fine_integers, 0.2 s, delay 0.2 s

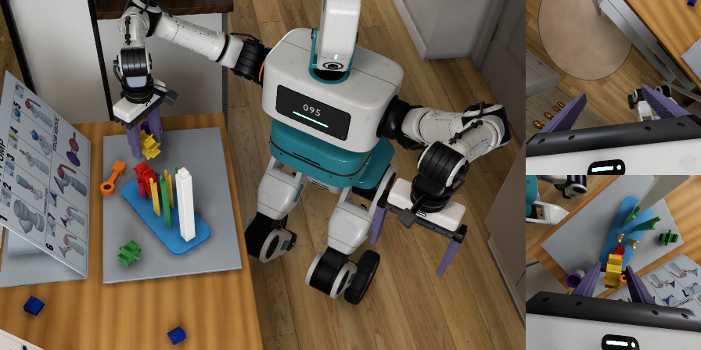R 437 -296 197, -1 0 -100, 100 -8 -1, 56. L 473 371 305, 0 0 -100, 0 -100 0, 128. Base. Camera 1254 446 1352, -58 -30 -76, -50 86 4
43740,-29645,19723,-22988,-21322,112,5611,47268,37142,30496,-31401,-7,-26,12800,0,0,0

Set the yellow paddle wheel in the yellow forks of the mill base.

47016,-23582,18978,-25679,-17973,-25,5119,47280,37164,30447,-31413,-7,-15,12800,-29,1,-3
